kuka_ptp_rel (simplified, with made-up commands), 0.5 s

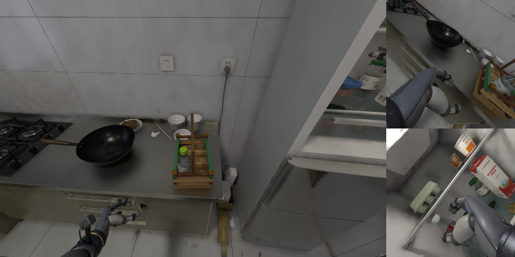R joints -15 73 57 86 79 -39 79, 500 -686 615, 93 37 0, 37 -93 0, 56, tips 15 12 124, 24 82 125, 6 82 125, -10 40 66, -22 39 59. L joints -23 21 -7 128 19 -43 78, 426 152 133, 38 -77 -51, -81 -54 21, 57, tips 15 -11 125, 24 -82 126, 6 -83 126, -10 -40 66, -22 -39 59. Torso joints 797. Base. Head -13 39. Camera 134 -19 720, 76 -17 -63, -22 -98 0

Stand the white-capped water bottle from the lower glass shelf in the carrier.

R: PTP_REL {A1 1.00, A2 9.67, A3 -13.12, A4 -10.34, A5 10.98, A6 11.08, A7 -3.22}
R: GRIP(55.9)
L: PTP_REL {A1 -0.03, A2 -0.02, A3 0.00, A4 0.06, A5 -0.05, A6 -0.02, A7 0.00}
L: GRIP(56.8)
